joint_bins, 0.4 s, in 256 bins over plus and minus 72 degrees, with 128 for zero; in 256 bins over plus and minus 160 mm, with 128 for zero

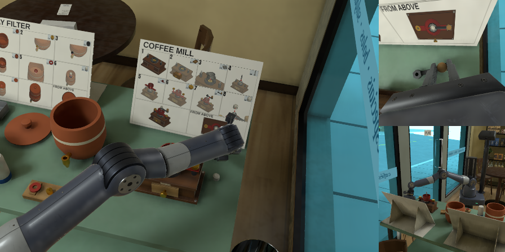R joints 61 77 24 31 64 111, 512 -591 35, 54 -2 -84, -3 -100 0, 26. Torso joints 426. Base. Camera -310 -381 995, 70 -9 -71, -9 -100 4

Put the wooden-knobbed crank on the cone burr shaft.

128 127 128 128 129 128 26 128 128 128 128
